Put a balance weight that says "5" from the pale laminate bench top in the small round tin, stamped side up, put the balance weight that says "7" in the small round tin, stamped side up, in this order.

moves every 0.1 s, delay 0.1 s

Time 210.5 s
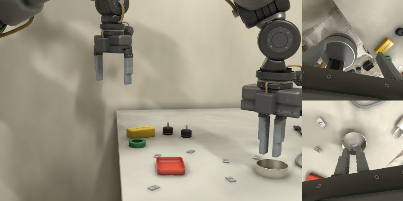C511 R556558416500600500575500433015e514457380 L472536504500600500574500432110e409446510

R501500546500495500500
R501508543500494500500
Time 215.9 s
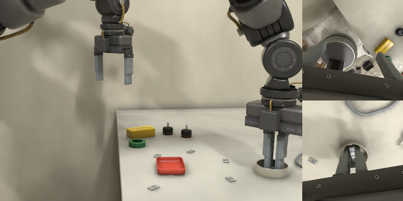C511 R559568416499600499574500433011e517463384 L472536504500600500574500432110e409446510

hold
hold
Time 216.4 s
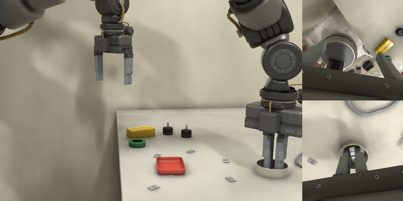C511 R559568416500600500574500433011e517463384 L472536504500600500574500432110e409446510

R500491500
R500481500
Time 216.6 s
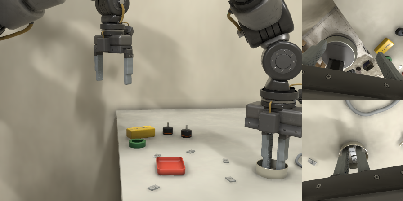C511 R559568416500600500573500432015e517463384 L472536504500600500574500432110e409446510

R499470500
R499460500
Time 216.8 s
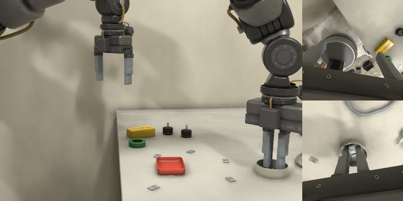C511 R559565416500600500573500432015e516461383 L472536504500600500574500432110e409446510

R500453501
R500453501
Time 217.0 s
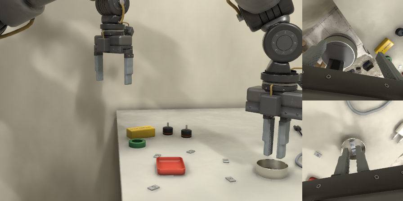C511 R559558416500600500573500432015e515457382 L472536504500600500574500432110e409446510

R500459500500500500500
R500471500
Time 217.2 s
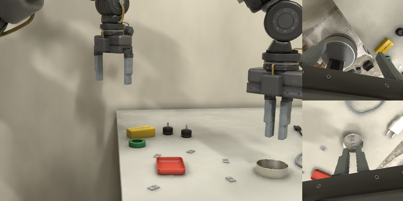C511 R559549416500600500573500432015e512452382 L472536504500600500574500432110e409446510

hold
R499497500
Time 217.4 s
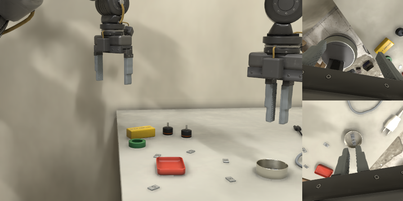C511 R559542416500600500574500432015e511449381 L472536504500600500574500432110e409446510

hold
hold
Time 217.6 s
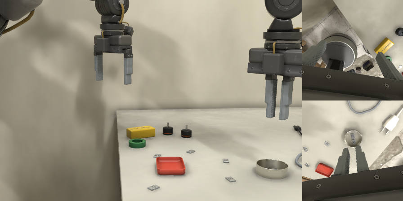C511 R559541416500600500574500432015e510448381 L472536504500600500574500432110e409446510

hold
hold
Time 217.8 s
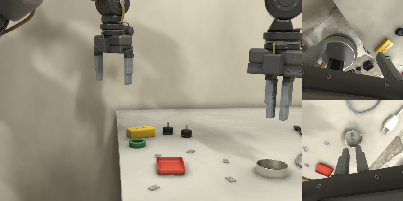C511 R559541416500600500574500432015e510448381 L472536504500600500574500432110e409446510

hold
hold
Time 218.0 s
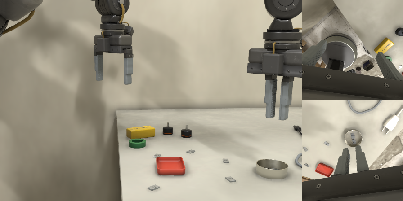C511 R559541416500600500574500432015e510448381 L472536504500600500574500432110e409446510

hold
hold
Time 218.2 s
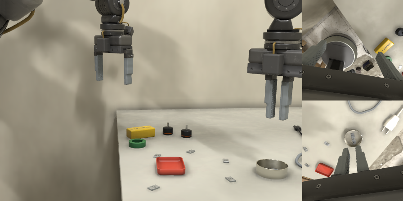C511 R559541416500600500574500432015e510448381 L472536504500600500574500432110e409446510

hold
hold
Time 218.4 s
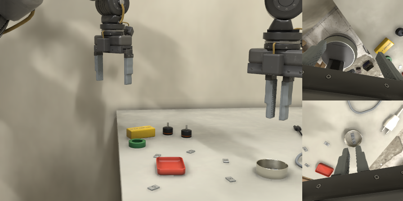C511 R559541416500600500574500432015e510448381 L472536504500600500574500432110e409446510

done
